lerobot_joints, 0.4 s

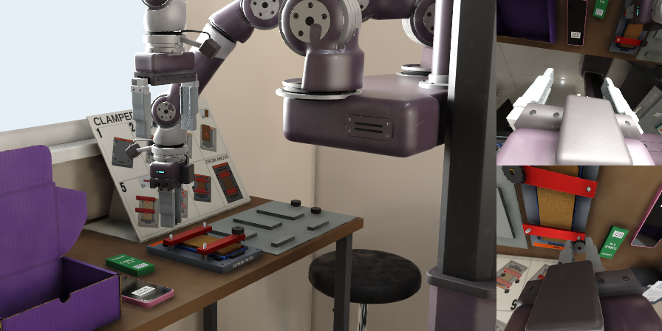R joints -38 77 5 62 0 36 -166, 459 122 80, 0 0 -100, -40 92 0, 25. L joints 18 -2 35 121 0 27 -18, 310 270 303, 0 0 -100, 0 -100 0, 94. Torso joints 860. Base. Camera -544 1087 497, 62 -75 -22, -77 -64 0
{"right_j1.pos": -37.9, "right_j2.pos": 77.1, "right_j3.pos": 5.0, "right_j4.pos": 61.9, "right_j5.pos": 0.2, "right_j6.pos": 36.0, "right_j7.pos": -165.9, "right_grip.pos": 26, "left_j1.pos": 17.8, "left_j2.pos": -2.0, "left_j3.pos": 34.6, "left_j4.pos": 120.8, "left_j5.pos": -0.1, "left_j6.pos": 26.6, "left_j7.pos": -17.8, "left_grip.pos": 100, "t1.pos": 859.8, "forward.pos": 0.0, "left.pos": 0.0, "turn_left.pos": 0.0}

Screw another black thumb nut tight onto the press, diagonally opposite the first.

{"right_j1.pos": -37.8, "right_j2.pos": 80.6, "right_j3.pos": 4.7, "right_j4.pos": 59.0, "right_j5.pos": 0.2, "right_j6.pos": 35.6, "right_j7.pos": -166.0, "right_grip.pos": 16, "left_j1.pos": 17.8, "left_j2.pos": -2.0, "left_j3.pos": 34.6, "left_j4.pos": 120.8, "left_j5.pos": -0.1, "left_j6.pos": 26.6, "left_j7.pos": -17.8, "left_grip.pos": 100, "t1.pos": 859.8, "forward.pos": 0.1, "left.pos": 0.0, "turn_left.pos": 0.0}
